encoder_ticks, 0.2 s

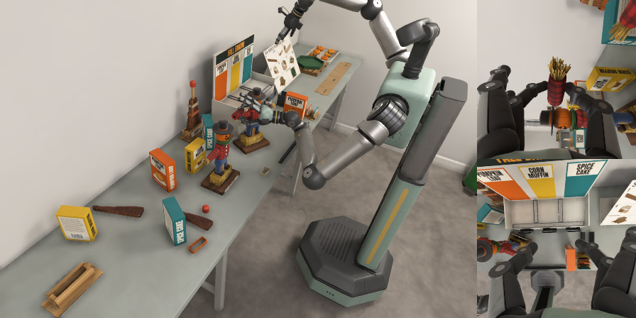R joints 135 21 -122 64 -75 29 -140, 714 -225 483, 42 3 -91, 4 -100 -2, 62, tips 0 -41 145, 23 102 129, 0 39 147, -23 102 129. L joints 30 31 -55 115 81 -44 -8, 661 272 298, 93 37 -1, -1 2 -100, 23, tips 0 22 144, 23 -78 145, 0 -19 146, -23 -79 145. Torso joints 729. Base. Camera 70 1435 1095, 35 -69 -63, -87 -49 6
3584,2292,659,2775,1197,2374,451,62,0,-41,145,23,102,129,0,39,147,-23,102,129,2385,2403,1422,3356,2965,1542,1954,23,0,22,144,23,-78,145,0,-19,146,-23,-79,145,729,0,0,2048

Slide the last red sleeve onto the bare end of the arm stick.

3584,2292,660,2777,1198,2373,452,62,0,-41,145,23,102,129,0,39,147,-23,102,130,2290,2340,1483,3310,2886,1643,1990,9,0,3,136,23,-79,145,0,9,133,-23,-79,145,729,0,0,2048
